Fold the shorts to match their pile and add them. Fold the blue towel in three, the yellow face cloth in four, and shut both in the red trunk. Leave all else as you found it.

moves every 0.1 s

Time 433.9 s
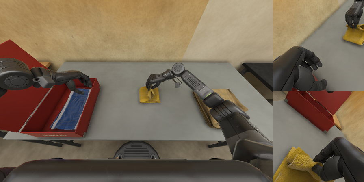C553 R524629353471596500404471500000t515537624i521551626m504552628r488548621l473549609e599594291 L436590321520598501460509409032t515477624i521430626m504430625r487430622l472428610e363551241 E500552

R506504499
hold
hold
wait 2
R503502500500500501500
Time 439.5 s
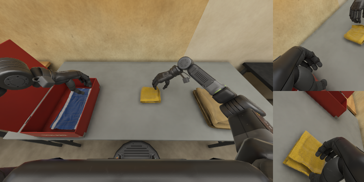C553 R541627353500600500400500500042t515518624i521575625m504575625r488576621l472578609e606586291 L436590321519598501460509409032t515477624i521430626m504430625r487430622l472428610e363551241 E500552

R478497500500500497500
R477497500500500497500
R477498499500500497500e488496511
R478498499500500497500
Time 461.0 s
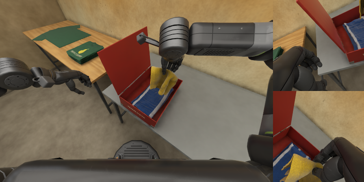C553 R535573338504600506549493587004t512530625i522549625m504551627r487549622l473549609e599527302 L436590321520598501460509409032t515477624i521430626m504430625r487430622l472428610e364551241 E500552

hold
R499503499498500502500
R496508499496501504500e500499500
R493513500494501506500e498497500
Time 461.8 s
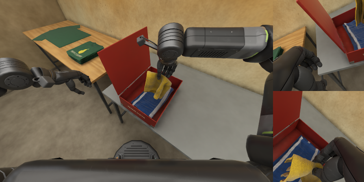C553 R529582338491599493551510585004t511530625i522548625m504551627r487549622l473549609e599530303 L436590321520598501460509409032t515477624i521430626m504430625r487430622l472428610e364551241 E500552

R495519501492501508500
R497520501493501508500
R498520500493502507500
R498521500493502507500
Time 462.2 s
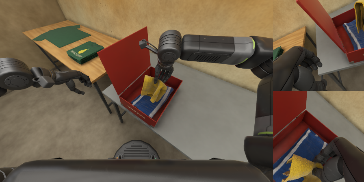C553 R527591338480596483551525582004t511530625i522548625m504551627r487549622l473549609e600537304 L436590321520598501460509409032t515477624i521430626m504430625r487430622l472428610e364551241 E500552

R498521500494501508500
R499522501494502508500t509546477
R500522501494502508500
R500521500495501507500
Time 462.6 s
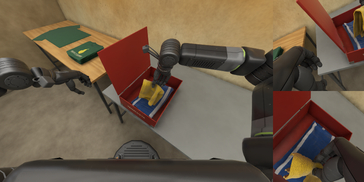C553 R525599338471592476550537578004t511530625i522548625m504550627r487548622l473549609e603544303 L436590321520598501460509409032t515477624i521430626m504430625r487430622l472428610e364551241 E500552

R500520500496501506500
R500516501496501505500
R501511500497501504500
R501506500
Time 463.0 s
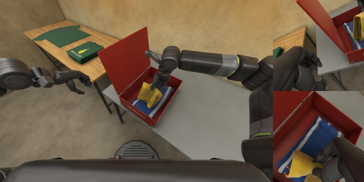C553 R525607338463588470548546575004t511530625i522548625m504550627r487548622l473549609e604550302 L436590321520598501460509409032t515477624i521430626m504430625r487430622l472428610e363551241 E500552

hold
hold
hold
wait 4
R504501503499500501500
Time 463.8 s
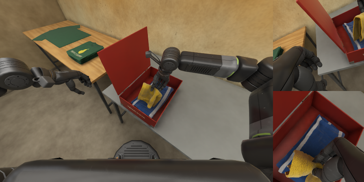C553 R525608338462588470548546575004t511530625i522548625m504550627r487548622l473549609e604550302 L436590321520598501460509409032t515477624i521430626m504430625r487430622l472428610e363551241 E500552

R507503506499500502500
R509505509
R510506511500500502500
R511508512500500503500
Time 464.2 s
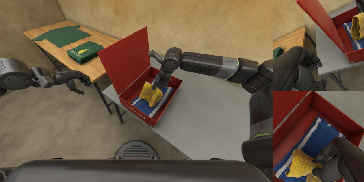C553 R528610342460587469547548575004t511530625i522548625m504550627r487548622l473549609e606552301 L436590321520598501460509409032t515477624i521430626m504430625r487430622l472428610e363551241 E500552

R511508512500500503500
R510509511
R509509511499500501500
R509510511499500501500
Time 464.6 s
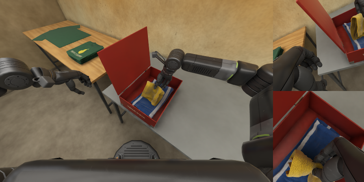C553 R532615347458585469545550574004t511530625i522548625m504550627r487548622l473549609e607554300 L436590321519598501460509409032t515477624i521430626m504430625r487430622l472428610e363551241 E500552

R509511510
R509512509
R508512509500500501500
R508513509
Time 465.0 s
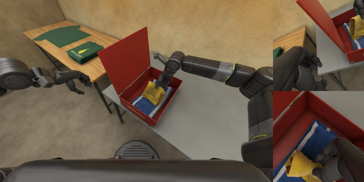C553 R535620351457585468545550574004t511530625i522548625m504550627r487548622l473549609e607557300 L436590321519598501460509409032t515477624i521430626m504430625r487430622l472428610e363551241 E500552

R508513509
R507513508
R506514507499500499500
R505514506499500498500
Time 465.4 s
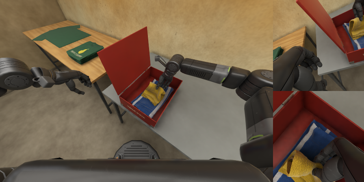C553 R538626355458585468545550574004t511530625i522548625m504550627r487548622l473549609e607560300 L436590321519598501460509409032t515477624i521430626m504430625r487430622l472428610e363551241 E500552

R505513506500500497500
R506514506500500497500
R505515505500501497500
R504514505500501497500
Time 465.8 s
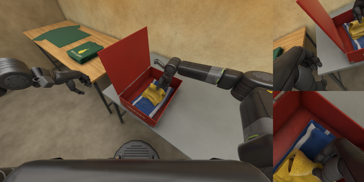C553 R540633357462587468548548573004t511530625i522548625m504550627r487548622l473549609e604562301 L436590321519598501460509409032t515477624i521430626m504430625r487430622l472428610e363551241 E500552

R504512504e494502504
R504510503500500498500
R502508502
R501504500500500499500
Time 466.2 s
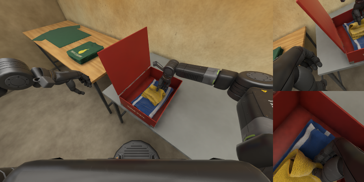C553 R541637359464588468549547573004t511530625i522548625m504550627r487548622l473549609e602563303 L436590321519598501460509409032t515477624i521430626m504430625r487430622l472428610e363551241 E500552

R501501499
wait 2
Rt509542480i497481490m501488493r500501500l499503500
R501499500501500499500t506523492i499499498m500503498r499512501l497511501
R502499501501500498500t504498499i500521502m500521501r499521501l498521501
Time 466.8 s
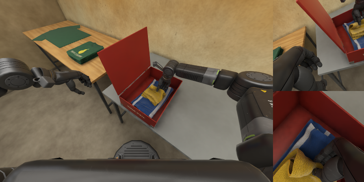C553 R541637359464588468549547574005t511530625i521548625m503551627r487549622l472550609e602564303 L436590321519598501460509409032t515477624i521430626m504430625r487430622l472428610e363551241 E500552

R502498502501500498500t504488500i500526500m501522499r500523500l500522500
R502498502502500498500t504483500i499524499m502518498r501515499
R502498502502500498500i499512498m501509498r501508499l501509499
R502498501501500498500t501496500i500503500m500503500l501505499
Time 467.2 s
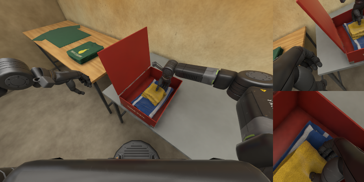C553 R541637360467590470551543575040t515519624i521576625m504574625r487573622l472573610e602563303 L436590321519598501460509409032t515477624i521430626m504430625r487430622l472428610e363551241 E500552

R502498501501501498500i500498500
R502498501502501498500t500502500
R502498502502500498500i500499500
R502498502
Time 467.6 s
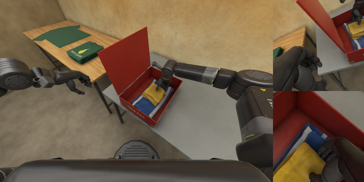C553 R542636361470591473553540575042t516518624i521575625m504576626r488575622l472577609e601563304 L436590321519598501460509409032t515477624i521430626m504430625r487430622l472428610e363551241 E500552

R502498501501500498500
hold
R501499500501500499500
hold
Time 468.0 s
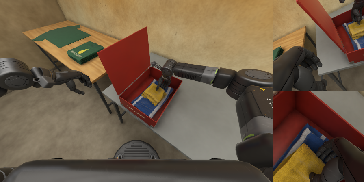C553 R543636362472592474553538576042t516518624i521575625m504576626r488575622l472577609e601562304 L436590321520598501460509409032t515477624i521430626m504430625r487430622l472428610e363551241 E500552

hold
hold
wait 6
R505496505503500497500
R508493510505500494500
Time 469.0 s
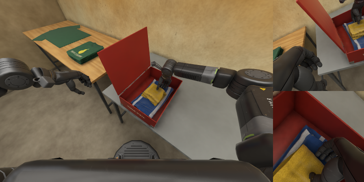C553 R543636363473593475554536576042t516518624i521575625m504576626r488575622l472577609e601562304 L436590321519598501460509409032t515477624i521430626m504430625r487430622l472428610e363551241 E500552

R507487509506499493500
R504481504506498494500
R503473501506496495500
R502468499506495495500e506481498
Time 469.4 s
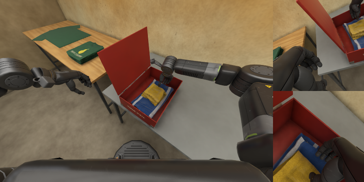C553 R546627366484597484554523581042t516518624i521575625m504576626r488575622l472577609e601558304 L436590321520598501460509409032t515477624i521430626m504430625r487430622l472428610e363551241 E500552

R501469498505494496500
R501472498504492497500
R502475498504488498500
R502477497503486499500
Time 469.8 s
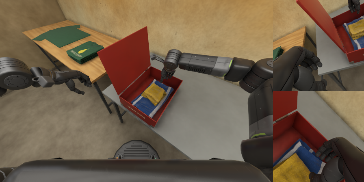C553 R546615365490599488542515589042t516518624i521575625m504576626r488575622l472577609e604551302 L436590321520598501460509409032t515477624i521430626m504430625r487430622l472428610e364551241 E500552

R502479496503485499500
R501480495503485499500
R501481495503484499500
R500482495503484499500e510490491
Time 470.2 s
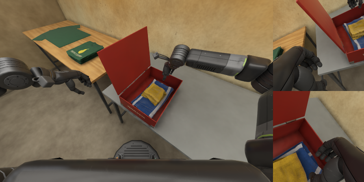C553 R547608364493599490524511596042t516518624i521575625m504576626r488575622l472577609e609548299 L436590321520598501460509409032t515477624i521430626m504430625r487430622l472428610e363551241 E500552

R500483494503485499500
R501483494503485499500
R501482494503485500500
R501482494503485500500
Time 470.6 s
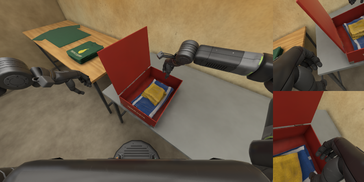C553 R547600361497600494499506600042t516518624i521575625m504576626r488575622l472577609e613545295 L436590321520598501460509409032t515477624i521430626m504430625r487430622l472428610e363551241 E500552

R500482494503485499500
R499482495503484499500
R499481495503484499500
R499480495503485499500
